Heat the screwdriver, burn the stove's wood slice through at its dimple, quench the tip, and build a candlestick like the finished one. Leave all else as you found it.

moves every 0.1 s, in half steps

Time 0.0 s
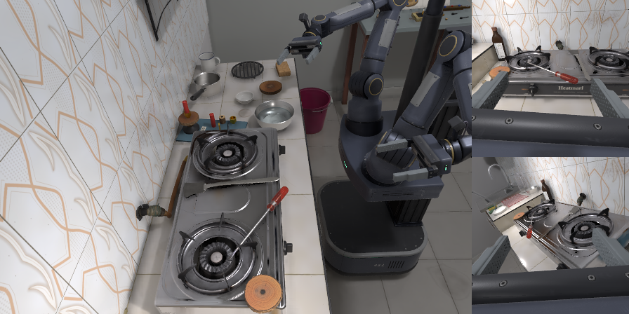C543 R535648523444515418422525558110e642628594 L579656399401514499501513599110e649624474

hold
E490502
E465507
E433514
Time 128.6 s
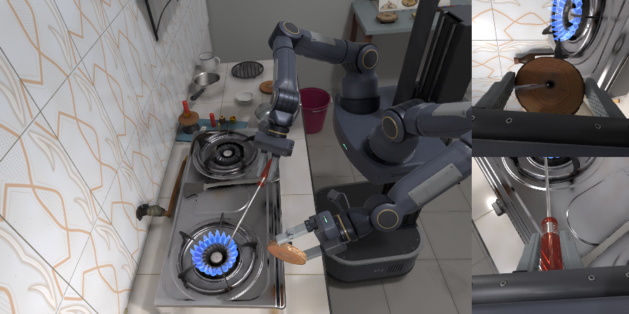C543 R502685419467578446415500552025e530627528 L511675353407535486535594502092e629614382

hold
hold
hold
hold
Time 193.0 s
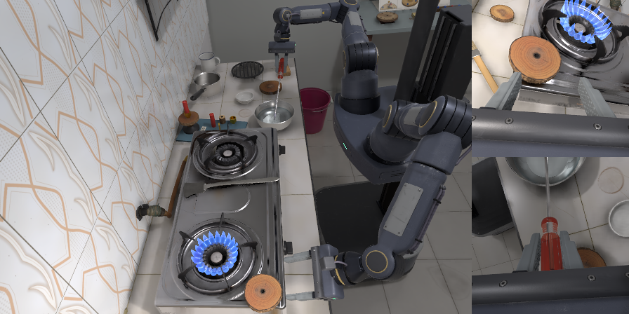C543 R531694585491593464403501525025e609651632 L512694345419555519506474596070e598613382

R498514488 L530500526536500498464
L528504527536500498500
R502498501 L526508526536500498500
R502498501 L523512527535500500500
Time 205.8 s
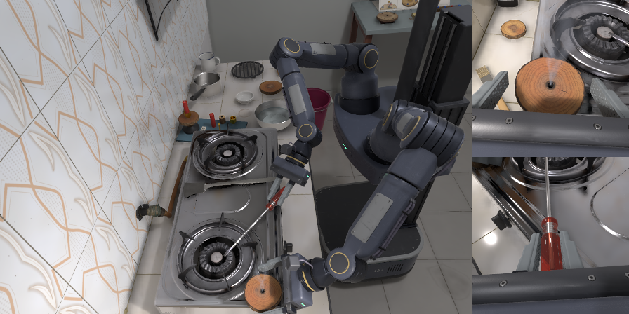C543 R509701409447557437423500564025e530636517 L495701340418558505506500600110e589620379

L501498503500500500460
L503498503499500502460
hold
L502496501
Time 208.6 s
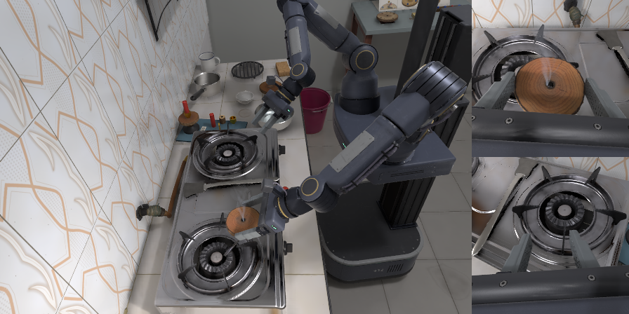C543 R499682479429563468459501591050e542608567 L485680382420557517521499598092e591600396

R472514608503520499500 L481486607500508500500e496490514
R472518603503520499500 L482488605500508500500
R472524601501520498500 L483492606500508500500
R470528602500520500500 L483494606499508502500
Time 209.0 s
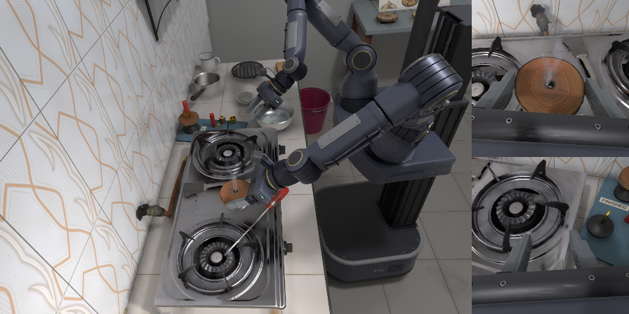C543 R492686502426564480473500596050e549606578 L480678406421557522527499596092e590598399

R469530598500520500500e514514545 L486496605499508502500
R470532596500520500500 L486498605500506500500
R468532597500520500500 L486500605500506500500
R469534600500520500500 L486500609500506500500
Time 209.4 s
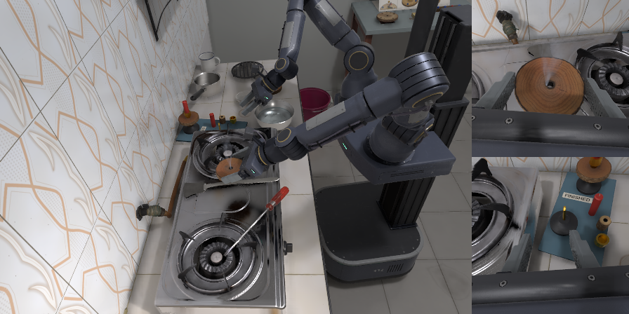C543 R485693523424564491488500599050e552609588 L476678429422557526532500595092e585599401

R470534596500518500500 L489500604500506500500
R469534593500518500500 L490502605500506500500
R472542586500518500500 L489502608502506501500
R479548571501514503500 L487502607502506501500
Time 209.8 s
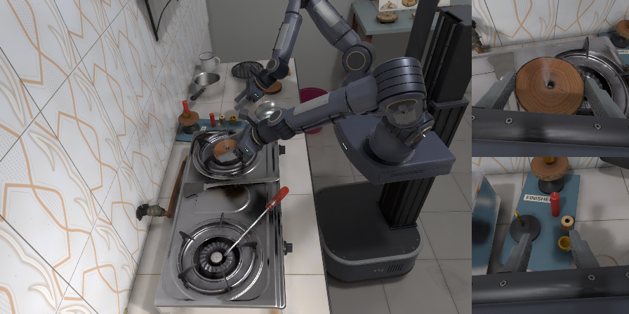C543 R478702543424564501502500600050e553614595 L473679452423557529536500593092e576602404

R489546541501508503500 L488500601500506500500
R497536516500504500500 L489500597
R500520504 L493500578500504500500
L495500548
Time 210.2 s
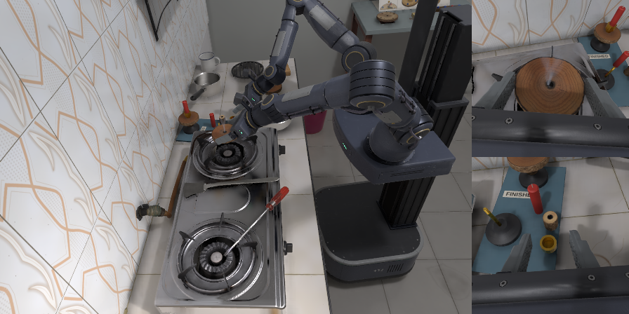C543 R476710549423564504506500600050e550621598 L470679473425557532539500592092e565604410

L499498523
hold
hold
hold
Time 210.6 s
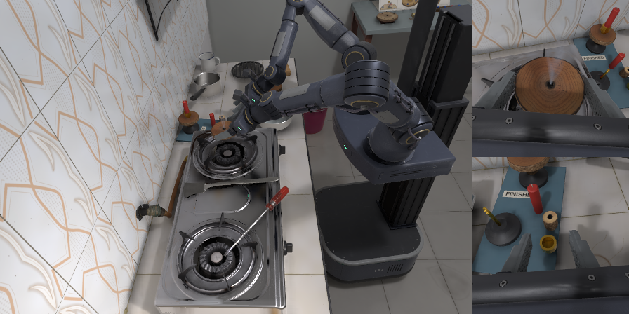C543 R476710549423564504506500600050e550621598 L470679476425557532539500592092e564605412

hold
hold
R502500496 L502500496
hold
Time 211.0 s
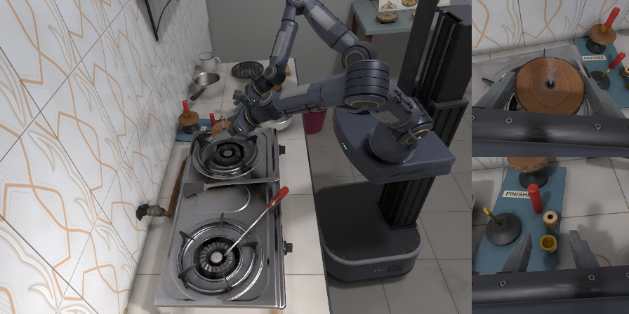C543 R476710549423564504506500600050e550621598 L470679476425557532539500592092e564605411

hold
hold
R491506501
R477518503
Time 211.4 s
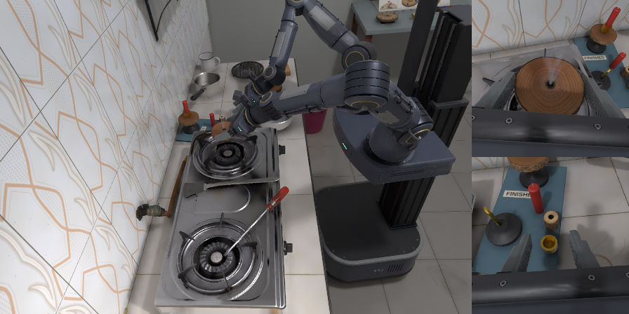C543 R475711549423564504506500600050e549622598 L470679475425557532539500592092e564605411

R461530505
R453538504
R457534504
R468524504
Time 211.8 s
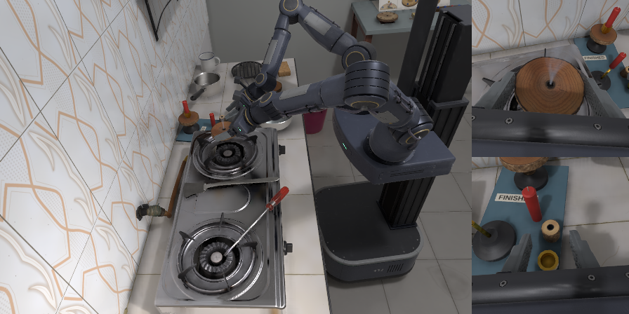C543 R466718550423564504506500600050e544630597 L470679475425557532539500592092e564605411

R477518503
R480516500
R480516500
R485512500 L503498499
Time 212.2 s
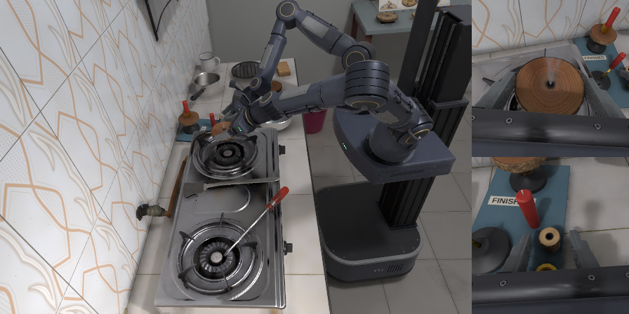C543 R461723550423564504506500600050e541634596 L470679475425557532539500592092e564605411

R492506499
R498500499
hold
R502498501500500500460
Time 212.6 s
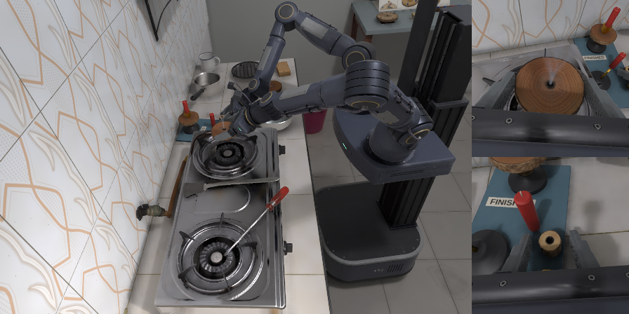C543 R459724550423564504506500600050e540635596 L470679475425557532539500592092e564605411

R502498501500500500460
R503498499500500500460
hold
R503498499500500500460
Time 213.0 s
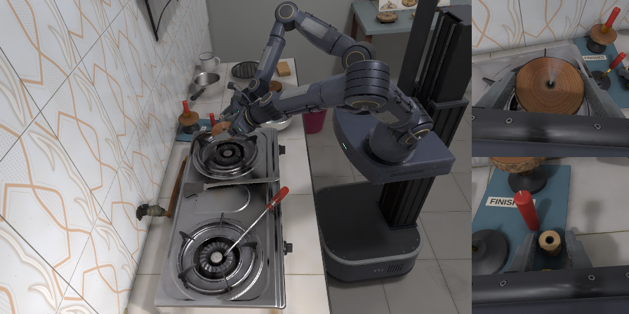C543 R460724550423564504506500600032e540635596 L470679475425557532539500592092e564605411

R502498501502500501468
hold
hold
hold
